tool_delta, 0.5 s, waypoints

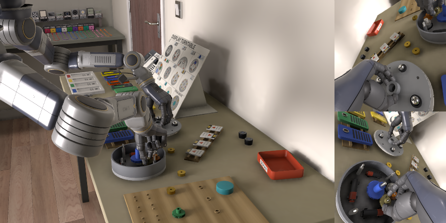R -70 550 1043, 0 100 0, 38 0 92, 10, tips 15 29 125, 15 64 125, 6 44 74, -10 40 66, -21 39 60. L -43 551 1315, 0 100 0, -81 0 58, 24, tips 14 -27 124, 24 -65 125, 5 -65 125, -10 -43 56, -22 -42 51. Base. Camera 596, -1 36 93, 100 2 0

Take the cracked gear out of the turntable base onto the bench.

R500500501500500500490t500510500i501492501m500500500l500500500 L500500500500500500485t503472490i497513495m500515493r500500500l501501501 B500500500
